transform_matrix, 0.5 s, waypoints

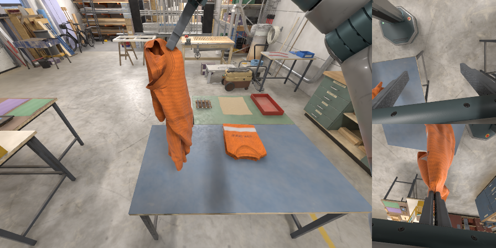R 614 47 1574, 0 54 -84, -100 -1 0, 3. L 347 517 1451, 0 0 -100, 0 100 0, 128. Base. Head 0 40. Camera 140 3 1665, 76 0 -65, 0 -100 0
right matrix: 0.009 -1.000 -0.001 0.614 -0.839 -0.007 0.544 0.047 -0.544 -0.004 -0.839 1.574; gripper: 0.003
left matrix: -1.000 0.000 -0.002 0.347 0.000 1.000 -0.003 0.517 0.002 -0.003 -1.000 1.451; gripper: 0.128
base: 0.000 0.000 0.000
head: 0.000 0.700

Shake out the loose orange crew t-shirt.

right matrix: 0.007 -1.000 -0.002 0.614 -0.605 -0.006 0.796 0.034 -0.796 -0.005 -0.605 1.659; gripper: 0.000
left matrix: -1.000 0.000 -0.001 0.347 0.000 1.000 -0.001 0.517 0.001 -0.001 -1.000 1.451
head: -0.001 0.700
